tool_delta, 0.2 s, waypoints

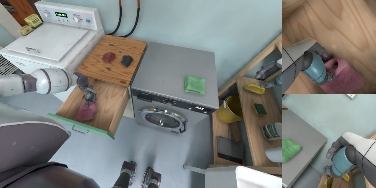R 583 412 333, 2 99 17, 12 -17 98, 27, tips 21 34 153, 30 82 154, 6 82 154. L -434 839 416, -21 70 -69, -20 -72 -67, 32, tips 21 -32 153, 30 -84 154, 6 -84 153. Base. Head 17 58. Camera 1493, 0 85 52, 100 0 0

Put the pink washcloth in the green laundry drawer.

R500500500500500500499t500500500i500500500m500500500 L501493492506500500502t500500500i500501500m500494501 B500500500 E500500
